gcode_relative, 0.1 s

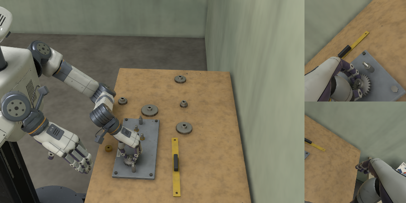R 455 -298 358, 0 0 -100, 100 0 0, 96, tips 15 -12 123, 21 106 124, 4 106 125, -13 107 122, -28 104 102. L 527 10 45, 0 0 -100, -100 -5 0, 18, tips 15 -28 125, 24 -62 127, 7 -58 126, -10 -43 56, -22 -41 50. Camera 840 -865 1105, -19 74 -64, 97 23 -1

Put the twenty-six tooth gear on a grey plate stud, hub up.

T2 G91 G1 X0.0 Y0.0 Z0.0 A0.0 B0.0 C0.0 S25.4
T2 M100 (thumb) -0.1 2.7 0.2
T2 M100 (index) 0.1 -3.6 -0.1
T2 M100 (middle) 0.0 -4.4 -0.1
T2 M100 (ring) 0.1 0.7 1.1
